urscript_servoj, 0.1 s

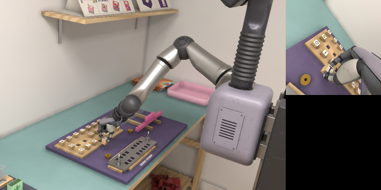R joints 115 20 36 106 51 42 -70, 528 -51 90, 0 0 -100, 100 0 0, 7, tips 13 25 104, 13 51 105, 5 37 55, -9 34 50. Torso joints 810. Base. Camera -90 898 726, 41 -84 -36, -87 -48 11
servoj([2.0065, 0.3525, 0.6258, 1.8503, 0.8846, 0.7292, -1.2222])
rq_move(234)
set_thumb([0.013, 0.025, 0.104])
set_index([0.013, 0.051, 0.105])
set_middle([0.005, 0.037, 0.055])
set_ring([-0.009, 0.034, 0.050])
set_torso([0.810])
set_base([0.000, 0.000, 0.0000])

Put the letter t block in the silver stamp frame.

servoj([2.0082, 0.3786, 0.6621, 2.0790, 0.7636, 0.9015, -1.0504])
rq_move(255)
set_thumb([0.014, 0.036, 0.101])
set_index([0.015, 0.039, 0.101])
set_middle([0.005, 0.037, 0.054])
set_ring([-0.009, 0.035, 0.049])
set_base([0.000, 0.000, 0.0002])
